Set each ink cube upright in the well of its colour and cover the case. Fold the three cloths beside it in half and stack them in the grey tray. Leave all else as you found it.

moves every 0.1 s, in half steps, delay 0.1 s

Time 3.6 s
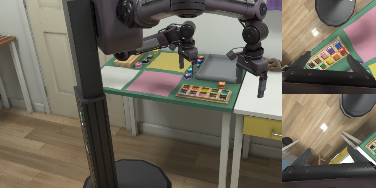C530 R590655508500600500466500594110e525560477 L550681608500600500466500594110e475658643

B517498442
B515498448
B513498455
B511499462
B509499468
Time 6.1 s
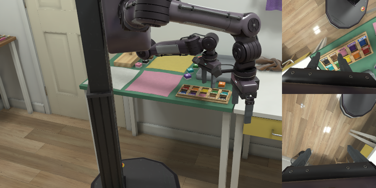C530 R575655478500600500492500600110e506560466 L571693597499600500444500583052e497659644

L516524533499466498500
L523522540500468500500
L529518550500470500500
L537516562500472500500
L542516571502476499500
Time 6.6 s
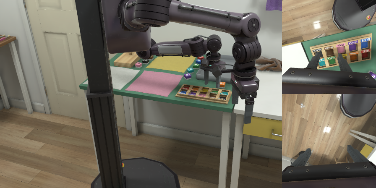C530 R575655478500600500492500600110e506560466 L577698607500600500423500564052e497659646

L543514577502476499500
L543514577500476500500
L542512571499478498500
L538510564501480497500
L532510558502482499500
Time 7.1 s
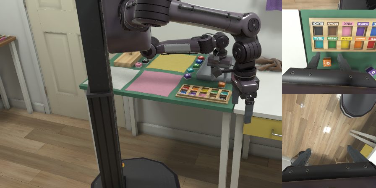C530 R575655478500600500492500600110e506560466 L590703629500600500410500544052e503658646

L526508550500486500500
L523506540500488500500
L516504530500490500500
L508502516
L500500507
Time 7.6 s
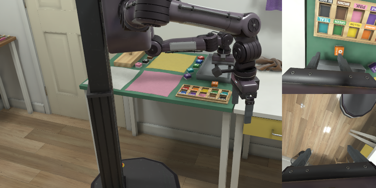C530 R575655478500600500492500600110e506560466 L596705638499600500406500534052e507656647

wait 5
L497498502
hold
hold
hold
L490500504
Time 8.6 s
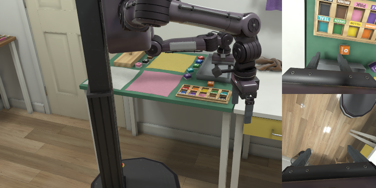C530 R575655478500600500492500600110e506560466 L596705639500600500406500534052e507656647

L480502506502498499500
L472502508502496499500
L466502510499496498500
L458504512499496498500
L455506514500494500500
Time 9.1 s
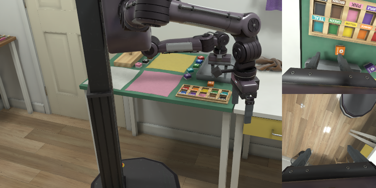C530 R575655478500600500492500600110e506560466 L590705640500600500405500532052e501658648

L460512511
L470516509500496500500
L483516506
L492514503
hold
